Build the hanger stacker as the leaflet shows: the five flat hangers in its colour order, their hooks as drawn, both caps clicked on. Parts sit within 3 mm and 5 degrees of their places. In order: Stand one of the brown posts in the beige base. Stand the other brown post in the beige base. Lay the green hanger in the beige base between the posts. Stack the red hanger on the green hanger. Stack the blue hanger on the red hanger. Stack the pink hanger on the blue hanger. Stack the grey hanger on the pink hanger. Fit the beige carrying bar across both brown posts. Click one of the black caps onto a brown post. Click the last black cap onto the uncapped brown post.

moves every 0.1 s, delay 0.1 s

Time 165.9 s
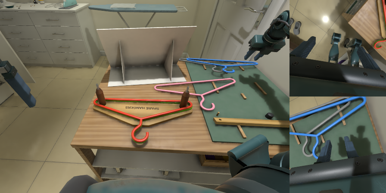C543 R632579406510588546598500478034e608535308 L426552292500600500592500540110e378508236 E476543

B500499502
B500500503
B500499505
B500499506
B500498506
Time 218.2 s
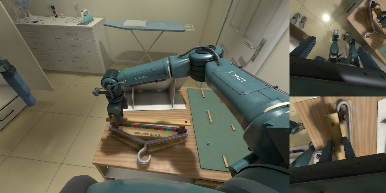C543 R470622342500600500507500600027e542547333 L426551292500600500592500540110e378508236 E476543

hold
R501500508499502500500
R502501515498504500500
R502503517
R502506515
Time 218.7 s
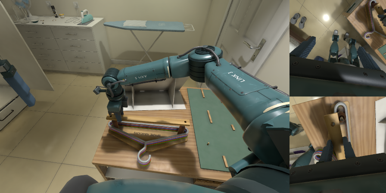C543 R470622345500600499510501599027e542547333 L426551292500600500592500540110e378508236 E476543

R501508509
R501509503
R500509500
R500509499
hold
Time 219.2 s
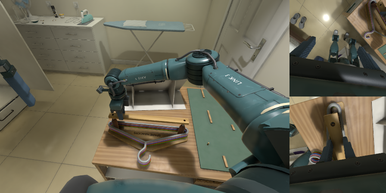C543 R471627349501600498511502599027e541550333 L426551292500600500592500540110e378508236 E476543

R500502500
hold
hold
R500500500500501502500
R500501500
R500501500501501502500
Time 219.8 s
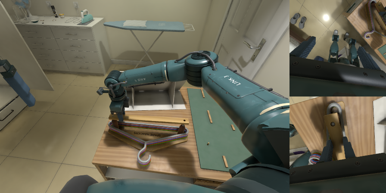C543 R471628349500600498511502599027e541551333 L426551292500600500592500540110e378508236 E476543

R500501500501501502500
R500501500500501502500
R500501500500501502500
hold
hold
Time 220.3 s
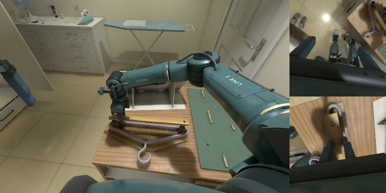C543 R471629349497600499512501599027e542551333 L426551292500600500592500540110e378508236 E476543

R500499500
hold
R500500500
R500503500500500500500
R500507500500500501500
R500509500
R501508500
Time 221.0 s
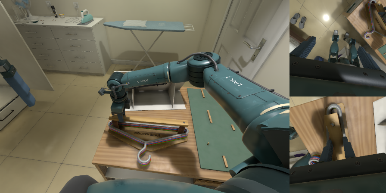C543 R470630349496600499512501599027e543552333 L426551292500600500592500540110e378508236 E476543

hold
hold
hold
R501502500
R500500500500500500517
hold
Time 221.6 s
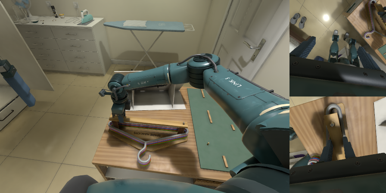C543 R470631349496600499512501599027e543553333 L426551292500600500592500540110e378508236 E476543

R500500500
hold
R500497500
R500488500
R502477499499500500494
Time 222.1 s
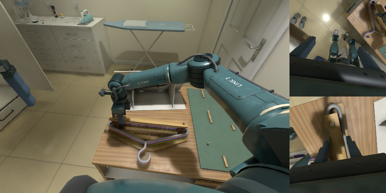C543 R471630349496600500512501599044e543552333 L426551292500600500592500540110e378508236 E476543

R513472497499501500500
R527474495500503500500
R541485492500504499500
R550495489500504499500
R554499488499505499500
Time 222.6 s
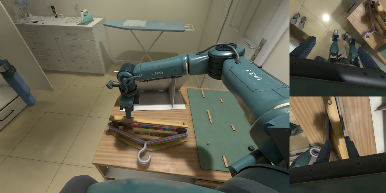C543 R484619346496600500516501599038e555545334 L426551292500600500592500540110e378508236 E476543

R554500489499505499500
R554500489499505499500
R554500489500505500500e550494480
R555500489500505500500e549492476
R554500488499504499500
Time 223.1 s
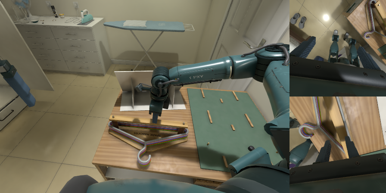C543 R513619341496600500526501597038e584543326 L426551292500600500592500540110e378508236 E476543

R554501488499504499500
R554502489500505499500
R554504489500505499500
R554505489499505499500
R554507489499505499500
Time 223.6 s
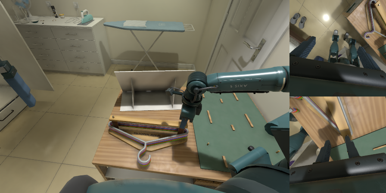C543 R543620335497600500534501594038e608542308 L426551292500600500592500540110e378508236 E476543

R554508489500505499500
R553509489500505499500
R553510489500505499500
R553512490500505500500
R552514490500504500500
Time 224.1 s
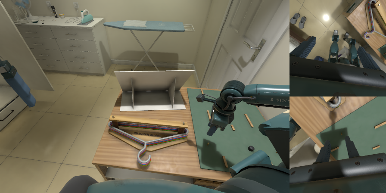C543 R572625329498600500543501590038e622540284 L426551292500600500592500540110e378508236 E476543

R552515490500504499500e509497468
R552516490500505499500e507498471
R552516490500505499500e504498476
R552516490500505499500e503497481
R552516490500505499500e502498484
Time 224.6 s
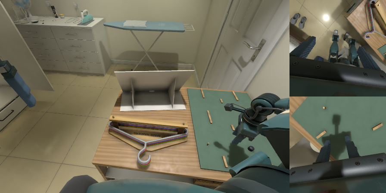C543 R600634324499600500550500586038e626538267 L426551292500600500592500540110e378508236 E476543

R552515490500505499500e501499488
R552516489500505499500e501501492
R551516490500505500500e501503495
R546514491500504500500
R538511493500503499500
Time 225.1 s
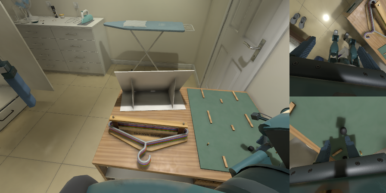C543 R628643319499600500558500581038e627539261 L426552292500600500592500540110e378508236 E476543

R522506496
R507502499
hold
hold
hold
R492505507
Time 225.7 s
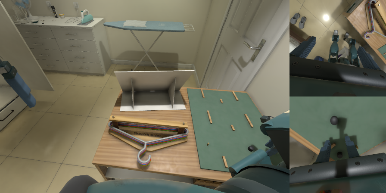C543 R636645318500600500560500580038e627540262 L426552292500600500592500540110e378508236 E476543

R484511513
R482515516
R484517514e495499532
R489518509e494498532
R495516504e495499525
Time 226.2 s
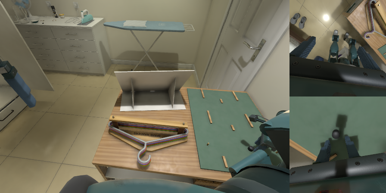C543 R629651324500600500560500580038e625540272 L426552292500600500592500540110e378508236 E476543

R499510502
hold
hold
hold
R499500500500500500462
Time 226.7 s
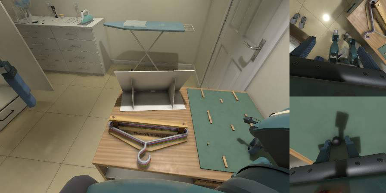C543 R627656325500600500560500580038e624540279 L426552292500600500592500540110e378508236 E476543

hold
hold
hold
hold
hold
R500498500
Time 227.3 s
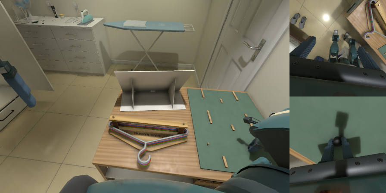C543 R627656325500600500560500580020e624540279 L426552292500600500592500540110e378508236 E476543

R500490500
R499480500e504490486 Le500500500
R491472501
R480469502500499500500
R468471505500498500500
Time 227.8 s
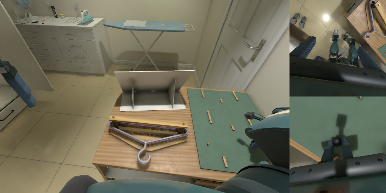C543 R624646325500600500560500580020e625537274 L426552292500600500592500540110e378508236 E476543

R460475506500498500500
R456477507500498500500
R455478507499498500500e500502501
R454480507499497501500
R453481508500497501500
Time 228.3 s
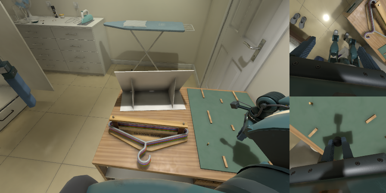C543 R603632328501600500556500583020e626534270 L426552292500600500592500540110e378508236 E476543

R452484508500497500500
R451487508500497500500
R451490508
R451492507500498500500
R450493508500496500500
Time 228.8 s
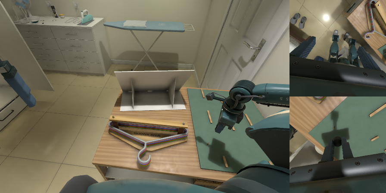C543 R576625332501600500552500585020e623537280 L426551292500600500592500540110e378508236 E476543

R451494508500496501500
R459496506
R469497504500499500500
R484499502
R495500501
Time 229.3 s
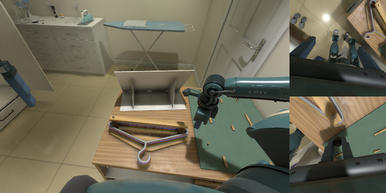C543 R555622335501600500548500588020e616543296 L426552292500600500592500540110e378508236 E476543

hold
hold
hold
R491500506
R482501512
R477502515e484503523
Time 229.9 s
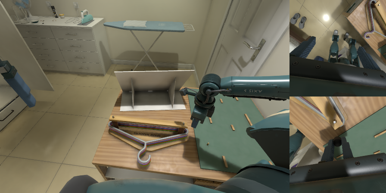C543 R552622337500600500548500588020e615544299 L426551292500600500592500540110e378508236 E476543

R477503514
R485506510
R494510504
R499512500
R500511500
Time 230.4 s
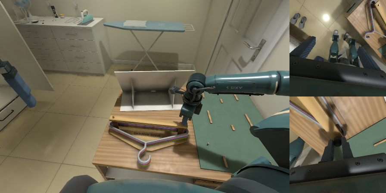C543 R544626341500600500548500588020e607546308 L426552292500600500592500540110e378508236 E476543

R501507500
hold
hold
hold
R500500500500500500511
hold
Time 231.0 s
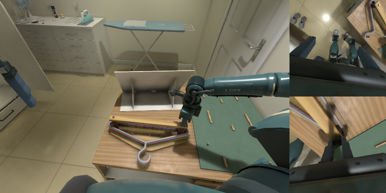C543 R544628341500600500548500588020e607547308 L426552292500600500592500540110e378508236 E476543

hold
hold
R500497500
R500492500
R500488500
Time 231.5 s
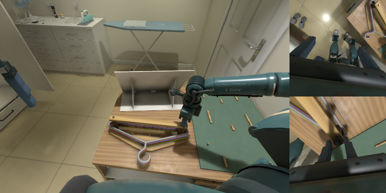C543 R544627341500600500548500588031e607547308 L426552292500600500592500540110e378508236 E476543

R499487500
R499491500
R500496500
R500499500
hold
